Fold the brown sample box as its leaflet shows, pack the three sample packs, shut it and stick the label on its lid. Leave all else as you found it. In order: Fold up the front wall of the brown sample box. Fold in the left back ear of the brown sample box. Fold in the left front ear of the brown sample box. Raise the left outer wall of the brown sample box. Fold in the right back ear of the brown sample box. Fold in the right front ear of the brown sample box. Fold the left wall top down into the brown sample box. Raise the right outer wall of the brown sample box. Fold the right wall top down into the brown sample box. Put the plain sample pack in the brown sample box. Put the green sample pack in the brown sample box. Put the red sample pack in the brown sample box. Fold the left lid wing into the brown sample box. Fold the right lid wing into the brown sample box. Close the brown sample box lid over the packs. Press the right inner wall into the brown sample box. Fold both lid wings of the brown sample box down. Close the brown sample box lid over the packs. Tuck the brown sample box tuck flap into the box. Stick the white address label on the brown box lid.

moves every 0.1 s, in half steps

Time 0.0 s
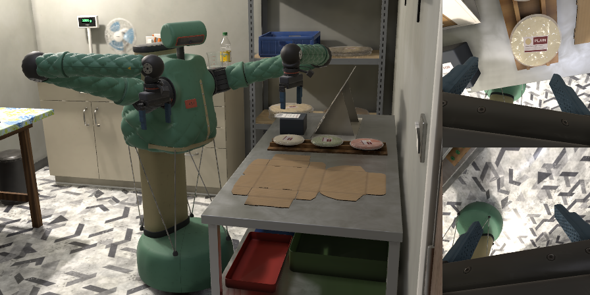C517 R432619728500600500434500425110e313565773 L567622802500600500434500425110e615584917

R499496503 L499498503
R499494503 L499494503
R499484503e508492488 L499484503e499492492
R500470504e508476488 L500470504e499476492
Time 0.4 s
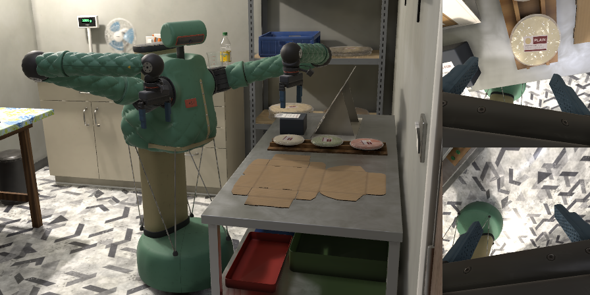C517 R432617728500600500434500425110e314564773 L567620802500600500434500425110e615584917

R500456504e508464488 L500456504e499464492
R498448505e508462488 L500448504e498460490
R499442503e509460490 L501444502e498458490
R499450503e509462490 L501452502e498462490
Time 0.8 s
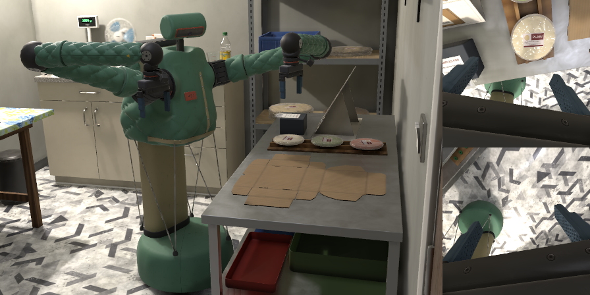C517 R432608728500600500434500425110e313555773 L567611802500600500434500425110e615574917

R499456503e508464488 L501456502e498464490
R499456503e508464488 L499456503e498464490
R499456503e508464488 L499458503e499464492
R500456504e508464488 L499458503e499464492
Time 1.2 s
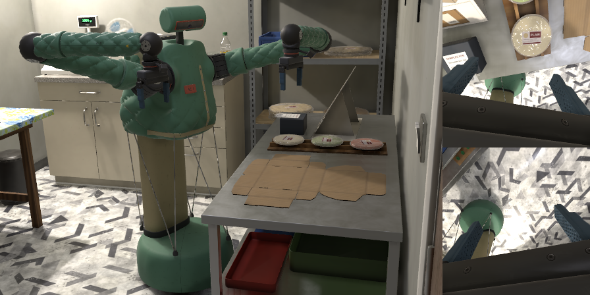C517 R432598728500600500434500425110e313547773 L567601802500600500434500425110e615566917

R500456504e508464488 L500456504e499464492
R499460503e508466488 L500458504e501466491
R499456503e508464488 L499458503e500464489
R499456503e508464488 L499458503e500464489
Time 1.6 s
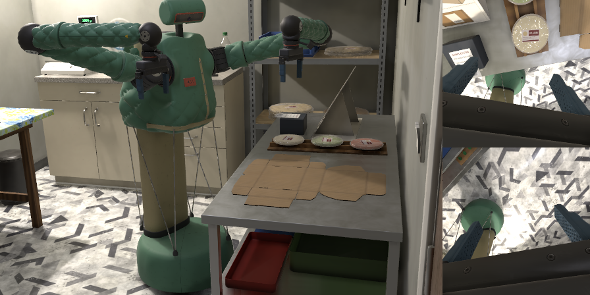C517 R432591728500600500434500425110e313538773 L567594802500600500434500425110e615557917

R500454504e508462488 L499456503e498462490
R500456504e508464488 L500456504e499464492
R500462504e508466488 L500462504e501466491
R499472503e507470486 L502472504e501472491
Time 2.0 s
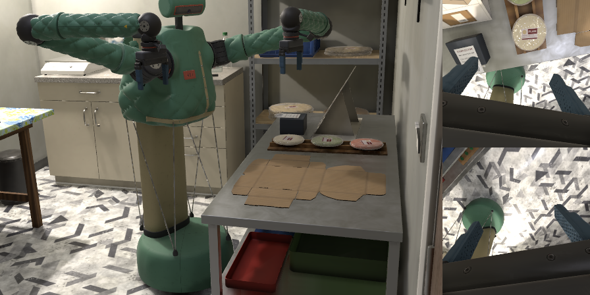C517 R432582728500600500434500425110e313530773 L567584802500600500434500425110e615549917

hold
L499496503
hold
hold
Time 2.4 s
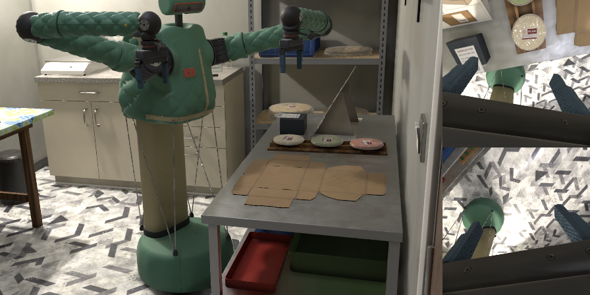C517 R432582728500600500434500425110e313527773 L567584802500600500434500425110e615547917

hold
hold
B500498501
B500495501
B499492502
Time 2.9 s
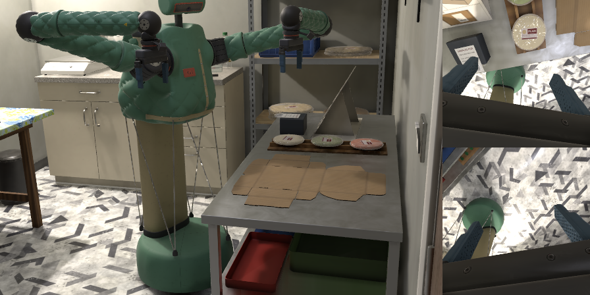C517 R432581728500600500434500425110e313527772 L566584802500600500435500424110e615547917

B499489504
B499485505
B499481505
B498478507
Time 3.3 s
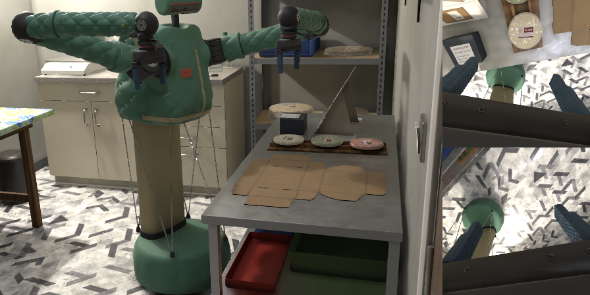C517 R430581723500600500435500424110e310527766 L563584799500600500435500424110e610546914

B498474508
B498471509
B498469509
B498466510
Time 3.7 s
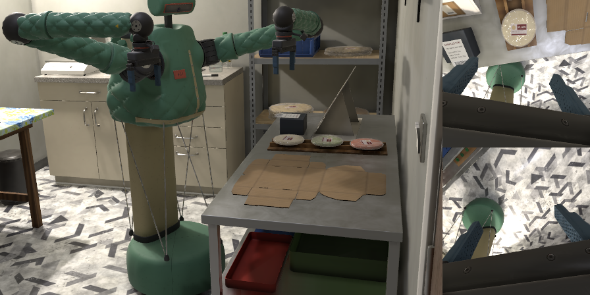C517 R426581715500600500437500422110e306527755 L558584794500600500437500422110e602547911

B498462511
B497459513
B497457513
B497455513
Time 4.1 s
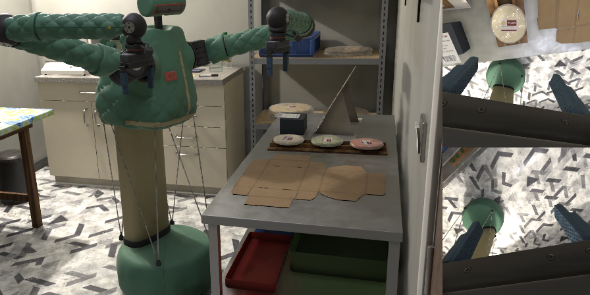C517 R423582704500600500440500420110e300527738 L551584787500600500440500420110e590547905

B497452514
B497451515
B497449516
B497447516
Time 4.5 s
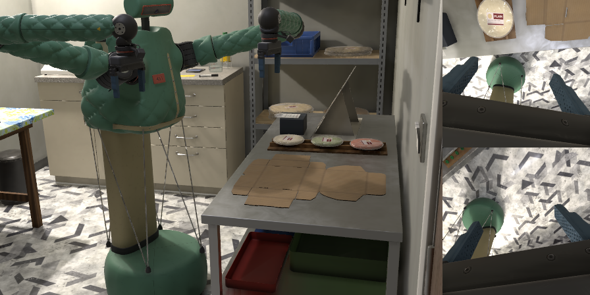C517 R417581688500600500443500418110e293527718 L541584777500600500444500417110e576547897

B497446516
B497446516
B496443517
B496442518
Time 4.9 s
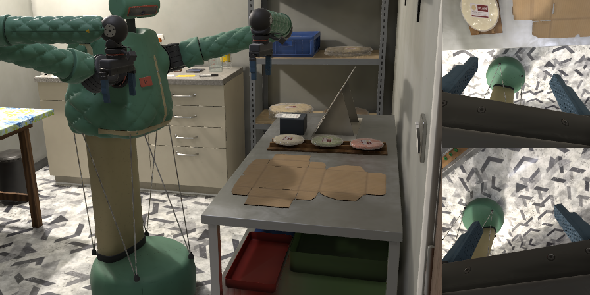C517 R412581671500600500447500415110e287527695 L532584765500600500448500415110e561547887

B497442518
B497443517
B497442517
B497443518
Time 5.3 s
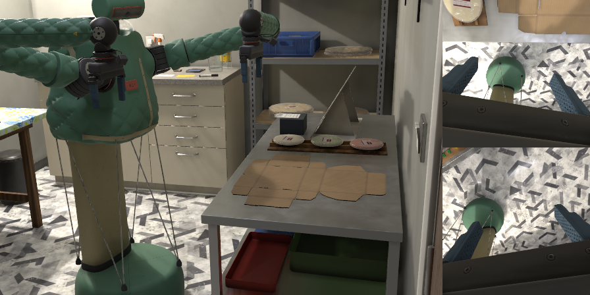C517 R407582652500600500452500412110e282527670 L522584753500600500452500412110e545547876

B496442518
B496442517
B497444517
B497445517
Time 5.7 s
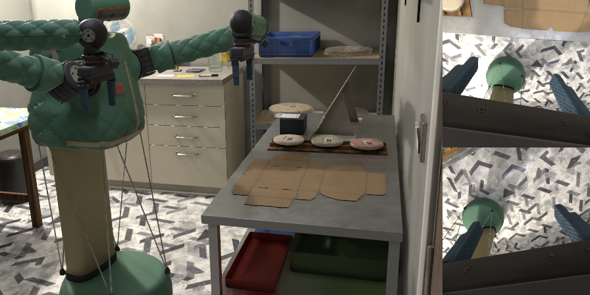C517 R403581633500600500457500410110e277527645 L513584740500600500457500410110e530547865

B497446516
B497448516
B497448516
B497452514
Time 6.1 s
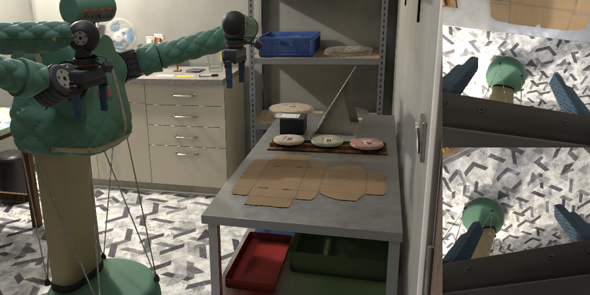C517 R402582616500600500461500408110e275527621 L506584728500600500461500408110e516547853

B497452514
B497455514
B497456514
B497459512
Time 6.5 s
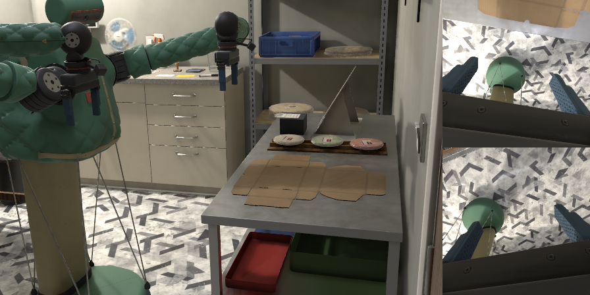C517 R400581602500600500465500406110e273527602 L500584718500600500465500406110e505547843

B497462511
B498465511
B498468510
B498471509
